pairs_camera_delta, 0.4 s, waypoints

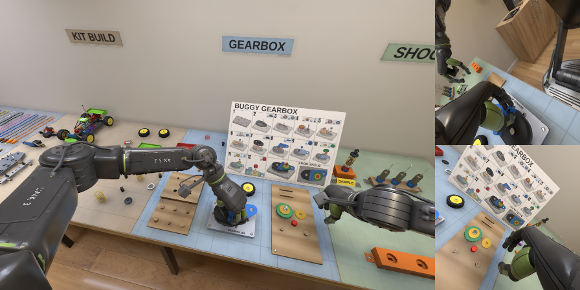R 318 198 553, 1 77 64, 21 -63 75, 30, tips 15 25 124, 24 69 126, 6 69 125, -10 40 66, -21 39 59. L 40 225 595, 2 75 66, -82 -36 44, 10, tips 16 -35 124, 23 -60 125, 6 -60 125, -10 -40 64, -21 -39 58. Base. Camera 624, 0 -76 -65

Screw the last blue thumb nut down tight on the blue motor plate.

R: position x=+0 y=+0 z=+0 grip=+1 thumb thumb_x=+0 thumb_y=+0 thumb_z=+0 index index_x=+0 index_y=+0 index_z=+0 middle middle_x=+0 middle_y=+0 middle_z=+0 ring ring_x=+0 ring_y=+0 ring_z=+0 little little_x=+0 little_y=+0 little_z=+0 | L: position x=+2 y=+0 z=+0 rotation rx=+0.9 ry=+35.1 rz=+30.5 grip=-10 thumb thumb_x=-1 thumb_y=-15 thumb_z=-5 index index_x=-1 index_y=+6 index_z=-2 middle middle_x=-1 middle_y=+8 middle_z=-4 ring ring_x=+0 ring_y=+0 ring_z=-3 little little_x=+1 little_y=+0 little_z=-3 | base forward=+0 left=+0 turn_left=+0.0
